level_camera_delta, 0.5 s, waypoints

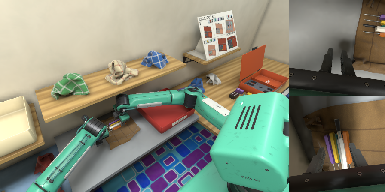R -155 721 689, -19 93 30, 55 36 -76, 54. L -253 697 513, -22 91 35, 84 -1 55, 18. Base. Camera 1605, 0 61 79, 100 1 0

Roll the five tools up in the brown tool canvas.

R520492502521486504492 L491502520507499505500 B500500500
